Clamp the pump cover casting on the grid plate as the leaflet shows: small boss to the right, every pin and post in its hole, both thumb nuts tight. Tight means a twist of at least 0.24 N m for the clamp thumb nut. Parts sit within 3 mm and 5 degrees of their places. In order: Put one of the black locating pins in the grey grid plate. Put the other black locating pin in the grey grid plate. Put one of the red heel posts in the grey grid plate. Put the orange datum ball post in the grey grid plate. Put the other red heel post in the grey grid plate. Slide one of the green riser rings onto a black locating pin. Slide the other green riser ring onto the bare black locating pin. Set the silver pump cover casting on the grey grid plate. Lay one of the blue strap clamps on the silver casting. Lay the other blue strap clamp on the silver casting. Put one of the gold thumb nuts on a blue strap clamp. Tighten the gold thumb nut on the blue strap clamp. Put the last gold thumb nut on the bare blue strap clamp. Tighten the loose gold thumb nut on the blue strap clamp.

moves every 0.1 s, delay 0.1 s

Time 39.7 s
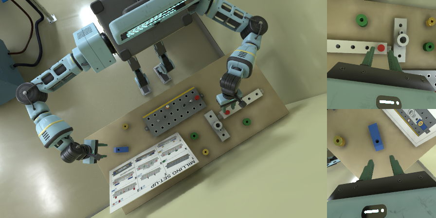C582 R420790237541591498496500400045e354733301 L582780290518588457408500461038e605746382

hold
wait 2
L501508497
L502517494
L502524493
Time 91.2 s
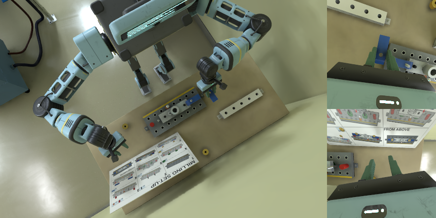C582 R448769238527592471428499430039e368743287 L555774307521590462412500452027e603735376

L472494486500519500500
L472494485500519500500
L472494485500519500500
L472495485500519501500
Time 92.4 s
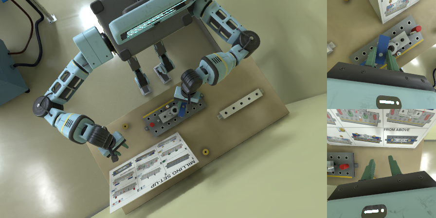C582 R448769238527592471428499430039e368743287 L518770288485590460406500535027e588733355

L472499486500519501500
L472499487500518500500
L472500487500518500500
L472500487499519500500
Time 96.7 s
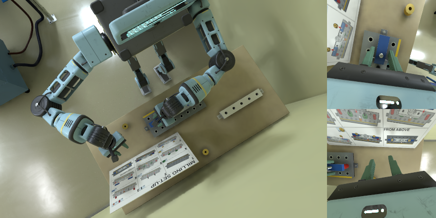C582 R448769238527592471428499431039e367739287 L490784275464590477447501585038e565743340

Re498490501
Re499490501
Re498491501
hold
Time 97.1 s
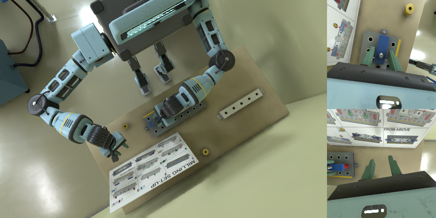C582 R448769238528591470428499431039e366734288 L490783274464590477447501585038e565743340

Re500492500
Re498488501
hold
R500499500
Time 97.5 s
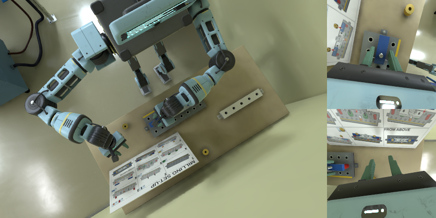C582 R448769238528591470428499431039e365731288 L490784275464590477447501585038e565743340

hold
hold
R500502503501496501511 L501483500
R500503507502492502500 L504468501500499500500
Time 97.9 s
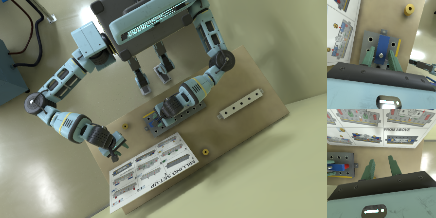C582 R448769238528592472430500429045e365731288 L490781275464590477447500585038e565742340

R499504511503488503500 L517468508500494500500
R499504513503485504500 L533477516501488500500
R500504514503483505500 L544484520501485500500
R500505515503483505500 L546489521500484500500
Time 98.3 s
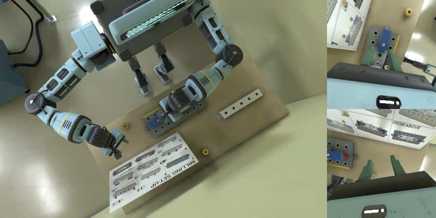C582 R448771244527594482446499416050e365732288 L502770280467590472435500576038e576736346

R499505515503483505500 L546493521500484500500
R498505515502483505500 L546495522501484500500e535493531
R498505514502482505500 L547496522501484499500
R498506515502482505500 L547497522501484499500
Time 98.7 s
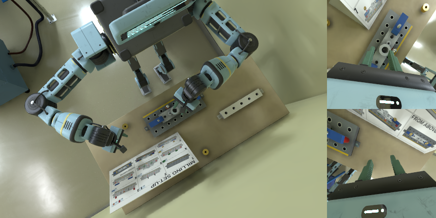C582 R447773250524597492470499405050e366732288 L522767290475590465419500558038e592734359

R498506514502483505500 L546499522501484500500
R498506514501483505500 L547499522501484500500
R498506513500483506500 L547500522501484500500
R498507513500483506500 L547500522501484500500
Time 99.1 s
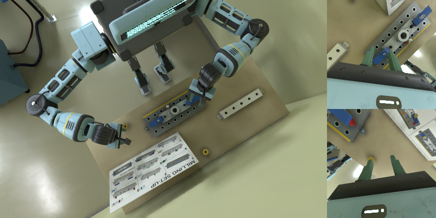C582 R446776256517598499496500400050e367732287 L543767299484591461407500537038e603734375

R498508514500483506500 L547501522501484500500
R497509513500483505500 L547501522501484500500e515497539
R497510513500483505500 L546502522501484500500
R497511513499483505500 L546502522501484499500
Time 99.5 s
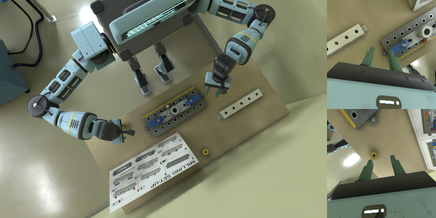C582 R445780263508600502525500403050e368733286 L566767311495591459400499510038e610734393

R498513513498483505500 L539503519501487499500
R498516512498483505500 L530502514500490500500
R498517510499486505500 L519502509500493500500
R498516507499489504500 L510502505501496500500
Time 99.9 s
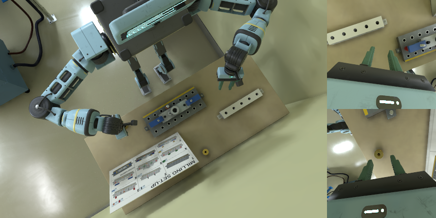C582 R445786267501600501544500410050e369735285 L577768316501591459400499497038e612735404

R499513505499493502500 L504501502
R500509503499496500500
R500504501
hold
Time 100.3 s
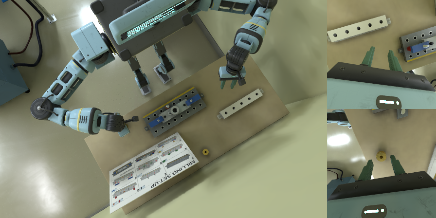C582 R444790269500600500551500414050e369736285 L578768317501592460400499496038e613735405

hold
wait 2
R500508500e500498500
R499516500
R499517500
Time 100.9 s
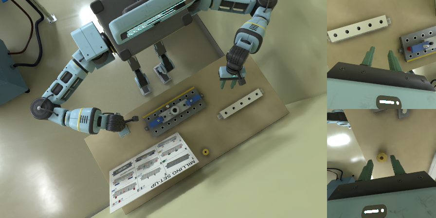C582 R444795269500600500551500414050e369736285 L578768317501592460400499496038e613734405

R500514500
R500510500
R500507500
hold
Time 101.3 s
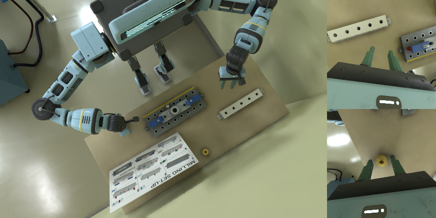C582 R444798269500600500551500414050e369737285 L578768317501592460400499496038e613734405

R500501500
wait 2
R500500500500500500460
R500500500500500500460
R500500500500500500460
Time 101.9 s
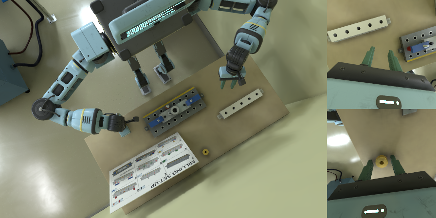C582 R444799269500600500551500414037e369737285 L578768317501592460400499496038e613734405

R500500500500500501469
hold
hold
hold
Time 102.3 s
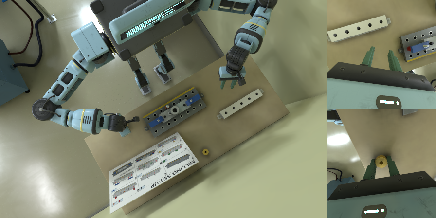C582 R444799269499600500551500414031e370737285 L578768317501592460400499496038e613734405

hold
R500492500
R501483500
R507473501
R514466503500499500500
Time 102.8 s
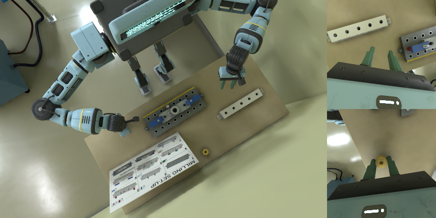C582 R444794269499600500551500414031e371736284 L578768317501592460400499496038e613734405

R524464504501498500500
R534466505501497500500e531488479
R541473506500497500500
R545479506500497500500
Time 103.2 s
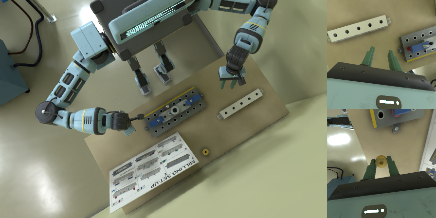C582 R459778271499600500554500416031e383731276 L578768317501592460400500496038e613734405

R548486507500497500500
R549491507500496500500
R546495507500496500500
R541498506500497499500
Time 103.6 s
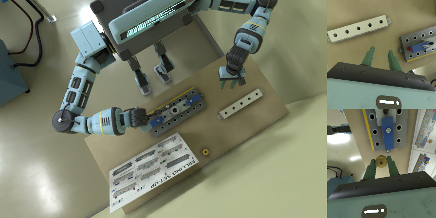C582 R477774273499600500558501419031e405730268 L578768317501592460400500496038e612734405

R532499505500498499500e531496495
R523501504500498499500
R512503502
R504505501
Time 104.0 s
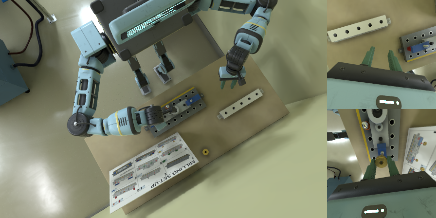C582 R490774275499600500561501421031e415729267 L578768317501592460400500496038e613734405

R500505500
hold
R500501500
hold
